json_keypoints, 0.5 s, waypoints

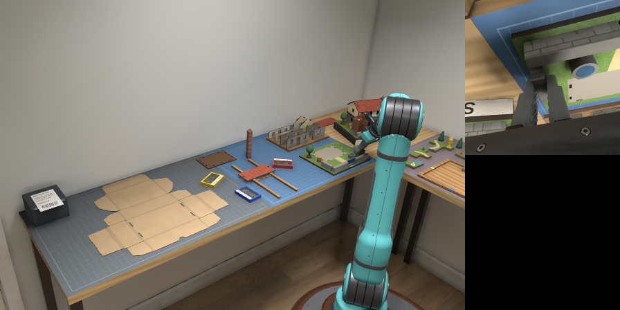R 499 -476 35, 50 0 -87, 0 100 1, 13. Base. Camera -553 1078 942, 69 -55 -47, -61 -79 3
{"arm": {"points": [439.3, -476.7, 139.0, 499.3, -492.7, 35.0, 499.4, -459.9, 35.2]}, "base": [0.0, 0.0, 0.000]}

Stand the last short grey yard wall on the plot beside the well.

{"arm": {"points": [436.9, -476.3, 135.5, 497.2, -489.5, 31.7, 497.2, -462.4, 31.8]}}
